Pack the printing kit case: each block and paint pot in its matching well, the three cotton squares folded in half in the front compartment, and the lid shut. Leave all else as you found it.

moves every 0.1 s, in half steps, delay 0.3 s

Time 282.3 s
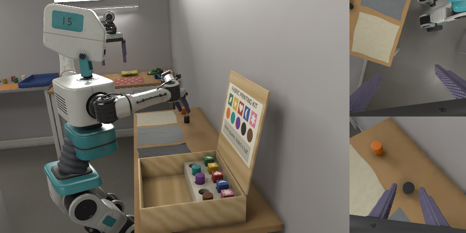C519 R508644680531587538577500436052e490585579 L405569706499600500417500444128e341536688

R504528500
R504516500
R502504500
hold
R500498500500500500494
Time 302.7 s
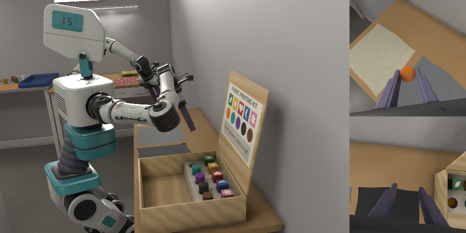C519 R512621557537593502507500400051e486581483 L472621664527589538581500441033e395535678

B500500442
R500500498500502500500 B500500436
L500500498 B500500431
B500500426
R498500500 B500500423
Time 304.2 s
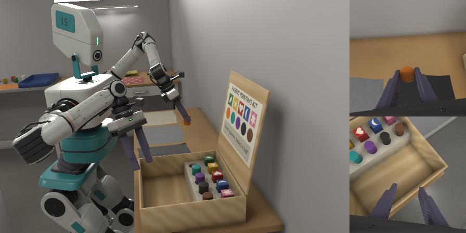C519 R461621472529593476435500424051e388581438 L508621577546589508517501401033e464535638

B500500472
R502500502 B500500481
L502500502 B500500491
R502500502500498500500
L500500502
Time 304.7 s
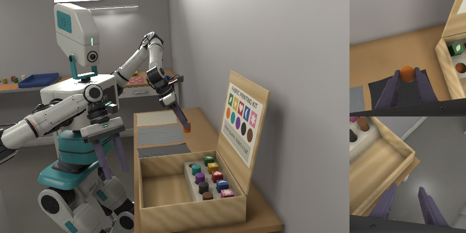C519 R446621462525593472425500434051e371581438 L507621559547588502503500400033e471535628

R500500500500500500500
hold
hold
Le506506503
Le523526508
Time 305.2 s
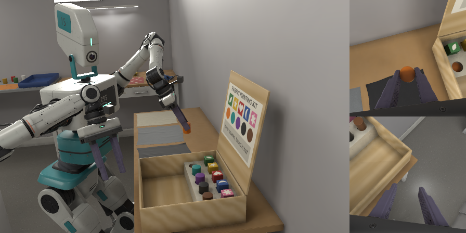C519 R444621461525593472424500435051e370581438 L507621557547588501501500400033e472535627

Le537544514
Le541554514
Le539556512
Le537558508
Le534560505
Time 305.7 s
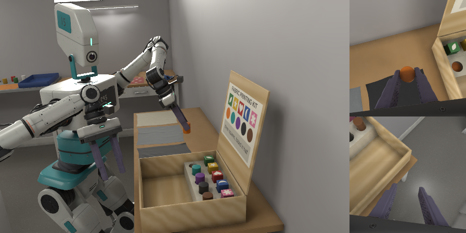C519 R444621461524593472424500435051e370581438 L507621557546589501501500400033e479543630

L500502498e526552499
L501500486500498500500e514528483
L503500472500496500500
L504500458500494500500
L505500446500492498500
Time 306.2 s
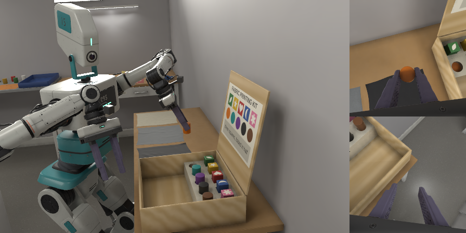C519 R444621461524593471424500435051e370581438 L507621557546589501501500400033e486556631

L507500432500490498500
L508500422498488498500
L508502416498486500500
L509502414498486500500
L509506414498488498500
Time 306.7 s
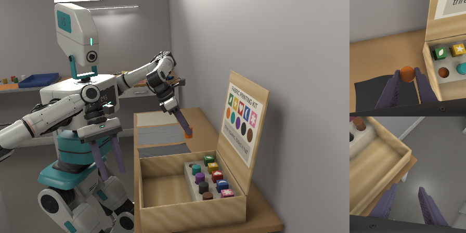C519 R444621461524593471424500435051e370581438 L508621542546588505509501400033e486557616

L506516420498490498500
L504536436498492498500
L504552456
L502556478
L502550496
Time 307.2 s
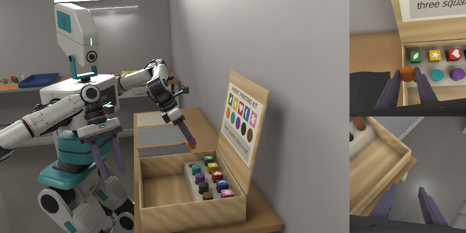C519 R444621461524593471424500435051e370581438 L510625518545589511523500403033e476564586

L500538500
L500526500
hold
hold
hold
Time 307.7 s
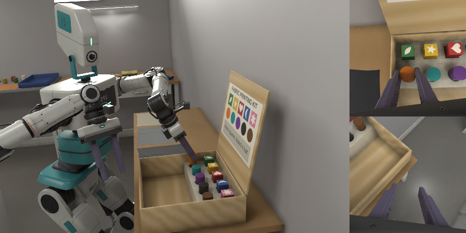C519 R444621461525593471424500435051e370581438 L511637516546588510522500403033e476570584

L500500500
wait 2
L500502500
L500506500
L500510500
L500512500
L500510500
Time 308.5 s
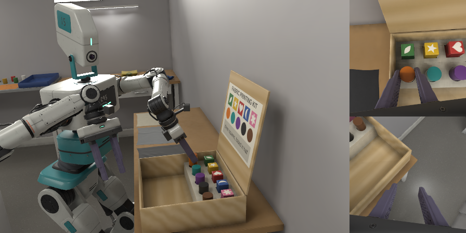C519 R444621461524593471424500435051e370581438 L511638516546588510522500403033e476571584

L500510500
L500510500
L500512500
L500512500
L500508500
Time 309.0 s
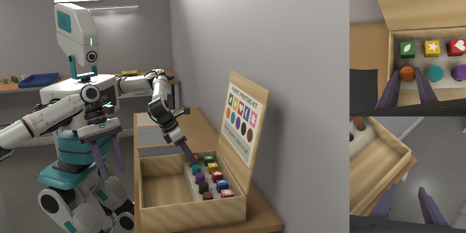C519 R444621461524593471424500435051e370581438 L511641516546588510522500403033e477572583

hold
hold
L500500500502500500510
L500500500502500500507
hold
hold
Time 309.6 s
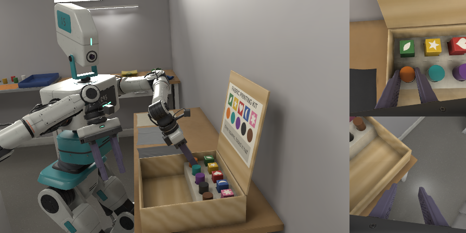C519 R444621461524593471424500435051e370581438 L511643516546588510522500403033e477573583

hold
L500492500
L500484500
L500476500
L500470500
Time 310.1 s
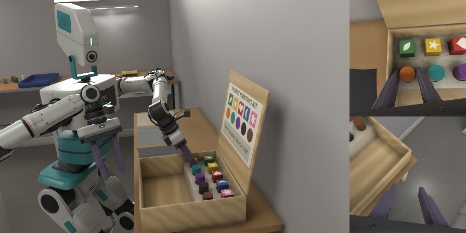C519 R444621461524593471424500435051e370581438 L511643516546588511522500403040e476573583

L500462500
L500456500
L500468500
hold
hold
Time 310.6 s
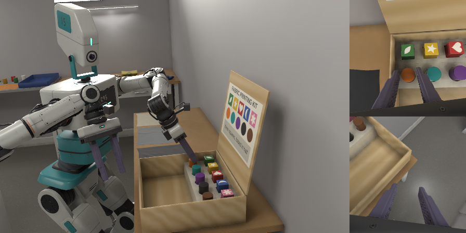C519 R444621461524593471424500435051e370581438 L511636516546588511522500403040e476570583

hold
L500500500
L500498502
L497490508500504502500
L494480516498510504500
L492470523498516504500
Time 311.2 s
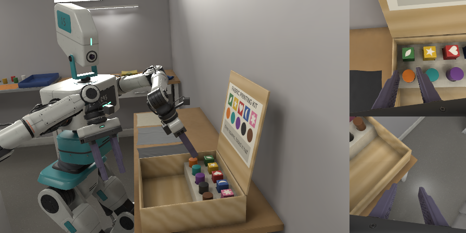C519 R444621461524593471424500435051e370581438 L511632516546588511522500403040e475568583

L491466531499520506500
L488468537501524508500
L484476543501526508500
L481488546503528508500e526498565
L481498546505528509500
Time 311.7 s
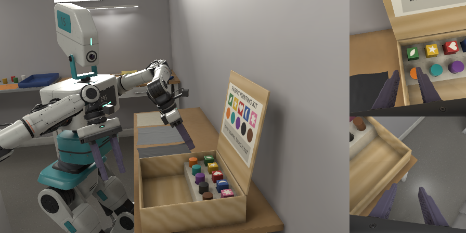C519 R444621461525593472424500435051e370581438 L509625522543590504509500400040e480563593

L481504548505528509500
R502500504 L479504550505528509500
R509500513502504502500 L479504550507528509500
R516500524504508502497 L479506550507528509500
R523502534508512505500 L479508550507528511500
